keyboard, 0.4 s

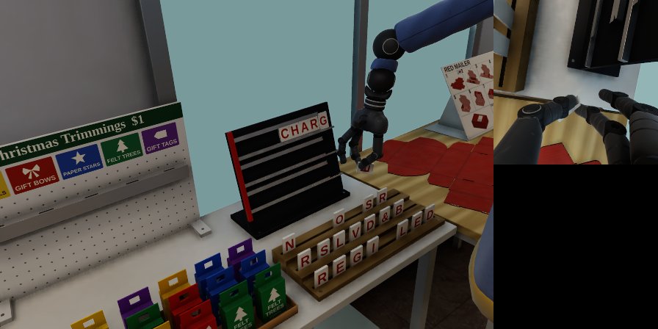R 310 557 1104, -20 98 -4, -64 -10 76, 16, tips 0 -9 176, 15 50 178, -15 8 177. Camera 627, -4 43 90, 100 9 0

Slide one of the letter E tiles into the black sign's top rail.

> d20 r21 s28 k3 q6 j14 x15
